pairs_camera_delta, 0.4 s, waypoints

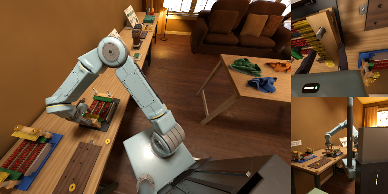R -367 146 575, 1 58 81, -19 80 -57, 62. Camera 1466, 0 -59 -81

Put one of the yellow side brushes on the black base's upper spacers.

position x=+0 y=-2 z=-6 rotation rx=+0.0 ry=-0.3 rz=+0.2 grip=+8
